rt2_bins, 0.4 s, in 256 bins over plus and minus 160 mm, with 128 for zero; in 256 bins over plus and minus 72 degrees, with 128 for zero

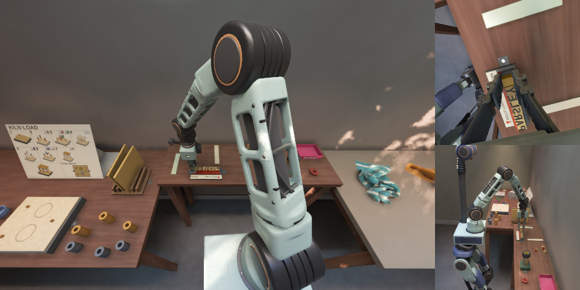R 421 226 47, 1 0 -100, 100 -7 1, 21. Base. Camera -2 130 659, 68 -4 -73, -6 -100 0

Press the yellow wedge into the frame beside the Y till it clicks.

0 128 128 120 128 128 128 255 128 128 128
